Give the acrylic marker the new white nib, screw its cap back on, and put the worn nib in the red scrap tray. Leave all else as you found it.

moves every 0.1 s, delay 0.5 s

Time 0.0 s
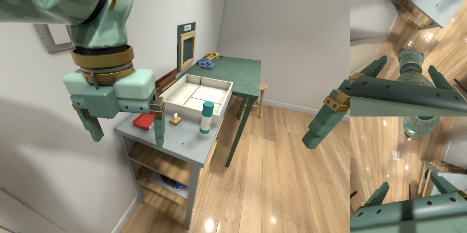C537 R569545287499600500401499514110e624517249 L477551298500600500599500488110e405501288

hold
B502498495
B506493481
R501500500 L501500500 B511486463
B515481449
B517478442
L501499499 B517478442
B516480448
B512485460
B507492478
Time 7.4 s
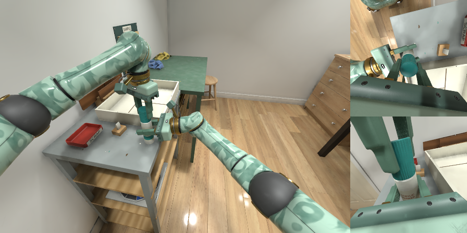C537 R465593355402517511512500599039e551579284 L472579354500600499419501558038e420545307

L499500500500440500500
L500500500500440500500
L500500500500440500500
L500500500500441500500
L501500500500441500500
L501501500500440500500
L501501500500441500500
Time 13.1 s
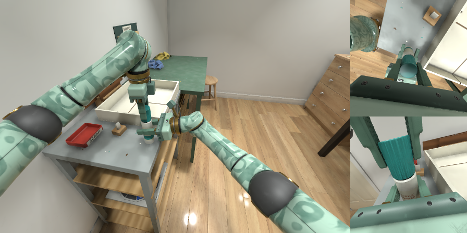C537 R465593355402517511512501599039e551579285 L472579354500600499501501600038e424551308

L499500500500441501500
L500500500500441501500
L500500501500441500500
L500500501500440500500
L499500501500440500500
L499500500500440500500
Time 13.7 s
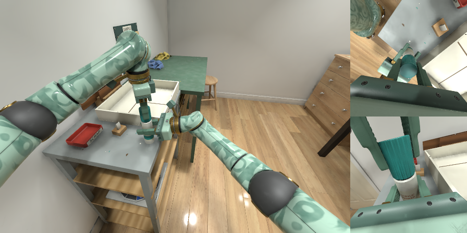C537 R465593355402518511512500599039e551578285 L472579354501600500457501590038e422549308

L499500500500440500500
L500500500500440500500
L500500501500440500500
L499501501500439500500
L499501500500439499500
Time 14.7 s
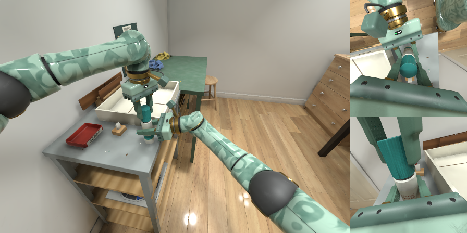C537 R465593355402518511511500599039e551578285 L472578355500600500448500415038e418531306

L500501500499441500500
L500501500499440501500
L500502500499441501500
L499502499500442500500
L499501499500441500500e502493498
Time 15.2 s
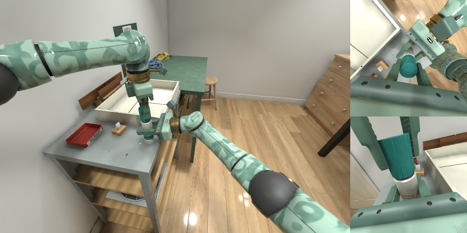C537 R465593355402518511511499599039e551579285 L472578355500600500551500414038e419523304

L499501499499441501500e501499500
L499502500499441501500e501500500
L499501499499445501511e500502500
L499501499499467500500
L499501500500493500500
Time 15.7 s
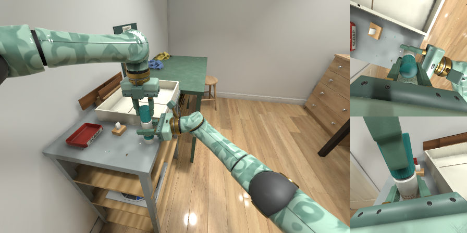C537 R465593355402517511511499599039e551579285 L472578355500600500600500504038e421516303

L500500500501520500500
L500499499501540500500
L500499500500550500500
L500499500500552500500
R500499499 L500500500501553500500
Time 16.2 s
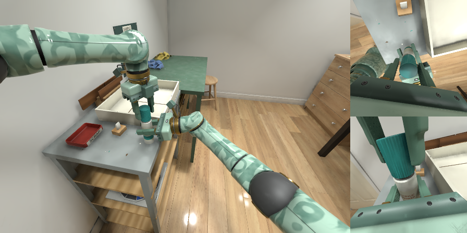C537 R465593355402517511511500599039e551579284 L472578355501600500565500576049e421515302

L499500499501555500500
L500499499500554500500
L500499499500554500500
L500499500501554500500
L500499500501553500500
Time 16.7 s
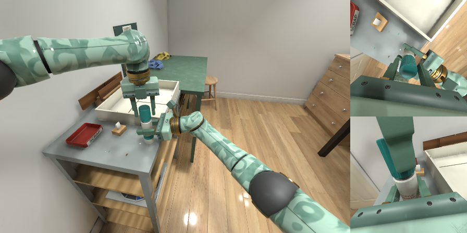C537 R465593355402517511511500599039e551579284 L472578355500600500600500508049e419521304

L500499500501554500500
L500500499500554500500
L500500499500554500500
L500499500501554500500
L500499500501554500500
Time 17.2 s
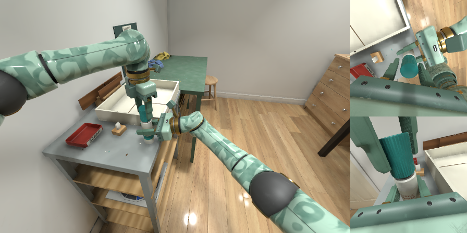C537 R465593355402518511511500599039e551579284 L472578355500600500561500420049e418529305

L500499499501550500475
L500500499500530500500
L500499500500508500500
hold
hold
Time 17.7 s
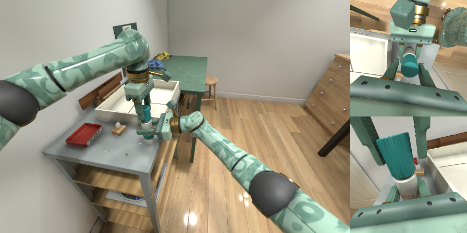C537 R465593355402518511511500599039e551579284 L472578355500600500466500406049e419537307

L500499499500477500500
L500499499500455500500
L500499499500446500500
L501500500500445500500
L501500500500445500500
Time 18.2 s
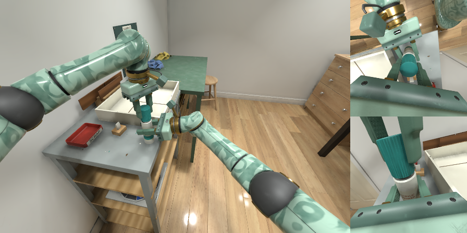C537 R465593355402518511511500599039e551579284 L472578355500600499435500424038e419540307

L501500500500445500500
L500500500500445500500
L500500500500444500500
L500500500500446500500
L500500501500446500500
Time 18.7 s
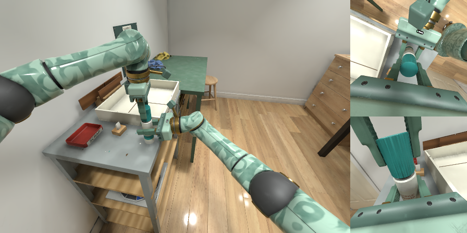C537 R465593355402518511512501599039e551579285 L472578355500600500511500401038e418534306

L500500501500445500500
L500501501500445500500
L500501500500445500500
L499501500500445500500
L499501501500445500500
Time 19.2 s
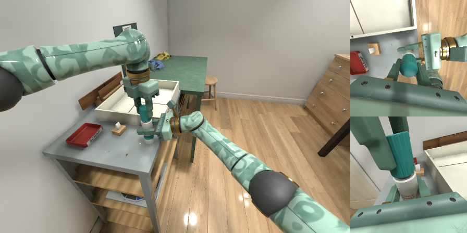C537 R465593355402518511512501599039e551579285 L472578354500600500585500447038e418526305

L499501501500448500500
L499498500500467501500
L499496500500488501500
L500496500501497500500
L500497500
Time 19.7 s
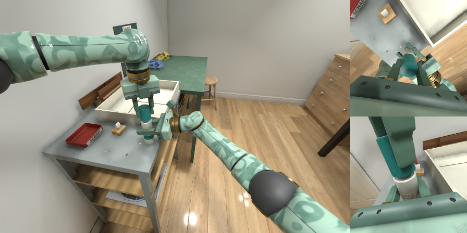C537 R465593355402518511511500599039e551579285 L472577354500600500591500542038e420519303

hold
L499499500
L499499500
L499494500
L499488500
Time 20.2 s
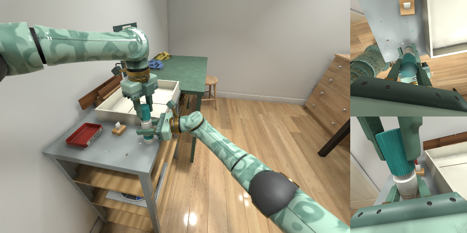C537 R465593355402518511511500599039e551579284 L472576354500600500560500580038e421515302

L499479499500502500500
L498472499500506500500
L496471496500514500500
L492474494501524500500
L488487491501535500500
L485501489500543500500
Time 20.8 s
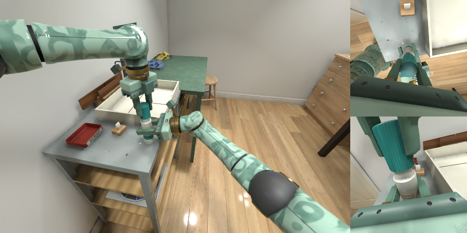C537 R465593355402518511511500599039e551579284 L472574354501600500560500580038e421514302

L482517488500547500500
L481529488500550500500
L481540487500551500500
L482546488500549500500
L483552489501546500500
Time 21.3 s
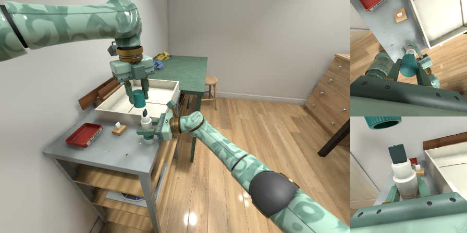C537 R465593355402517511511500599039e551579284 L468562352501600501584499554038e418511300

L486554490501541500500
L489550491500533500500
L493543494500525500500e491526496
L496533496500516500500e495518497
L498521498500508500500
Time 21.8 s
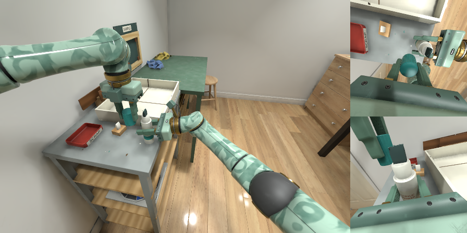C537 R465593355402518511511500599039e551579284 L459579346500600500594500467038e403527299

L499511499
L500505499
L500502499501500500500
hold
hold
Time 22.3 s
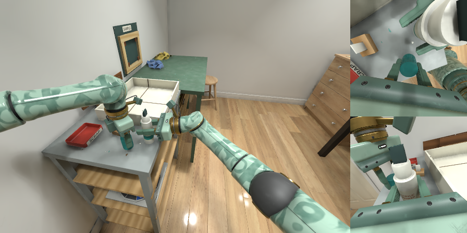C537 R465593355402518511511500599039e551579284 L453604342500600499563500422038e396544297

hold
L500500500500500500518
hold
hold
hold
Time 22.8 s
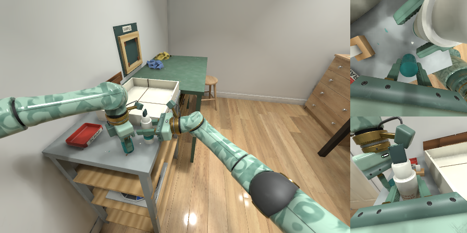C537 R465593355402518511511500599039e551579284 L453607342500600500561500421038e396546297

L500495499
L500489499
L501477500500498500500
L503465501500496500500
L507453503500493500500
L512444506499488500500
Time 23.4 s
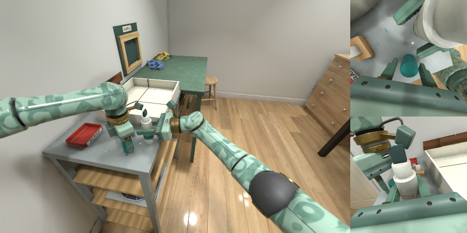C537 R465593355402518511511500599039e551579284 L453608342500600500561500421056e396546297

L518443511499480500500
L525449516500472500500
L530459519500469500474
L529472518500469501500
L523483514500474500500
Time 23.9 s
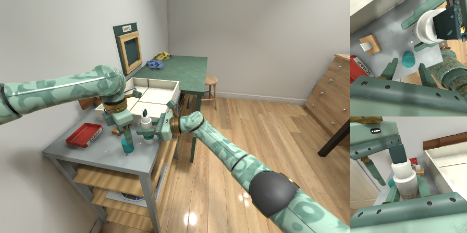C537 R465593355402518511511500599039e551579284 L454593343500600501565500424056e397538297

L515492509500483500500
L508498505500491500500
hold
hold
hold
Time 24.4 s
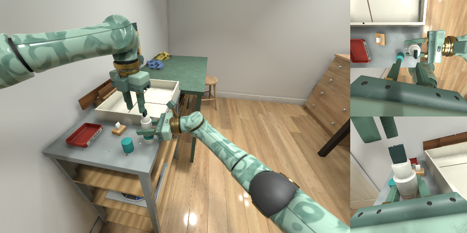C537 R465593355402517511511500599039e551579284 L467569352500600500593500464030e414521302

hold
hold
L500502499
L500506498
L500510497
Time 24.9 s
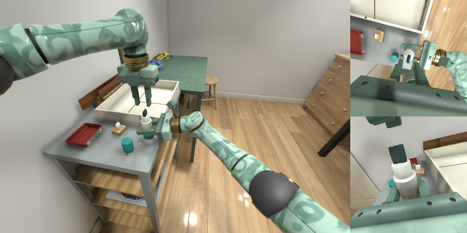C537 R465593355402517511511500599039e551579284 L472567355500600500598500480030e420519303

L500514497
L500515498
L500514498
L500510499
L500506499500500500477
L500502499
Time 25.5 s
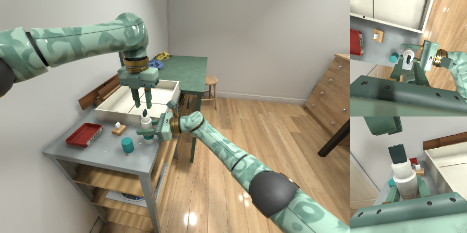C537 R465593355402518511511500599039e551579284 L472570354500600500598500480030e420520304

hold
L500500499
hold
L500500499500500500497
hold
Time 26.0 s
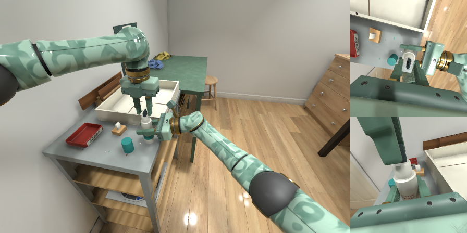C537 R465593355402518511511500599039e551579284 L472576354500600500598500480016e418524304

hold
L500497499
L500492499
L500484499
L499479499
L495475500
L489474501501500501500
L477478501501500503500
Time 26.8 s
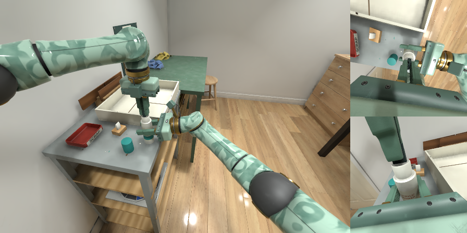C537 R465593355402517511511500599039e551579284 L472576354500600500598500480008e418523304

L465486502501499505500
L453496503501499506500
L445505504501499506500
L441513505501499506500
L442518505501500506500
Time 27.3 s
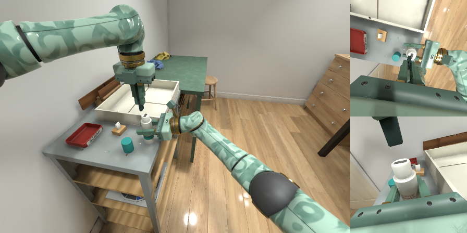C537 R465593355402517511511500599039e551579284 L468564354499600501598501480008e418518302

L443523504501500507500
L445526504502499507500
L448531504502499506500
L451535504501499505500
L458537503501500505500
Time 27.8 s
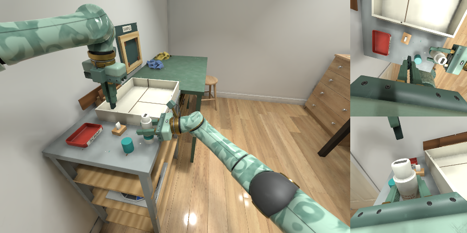C537 R465593355402518511511500599039e551579284 L441566356489599502598512482008e406518298

L465536502501500505500
L474531501501500504500
L482524501
L491515501501500501500
L496507500
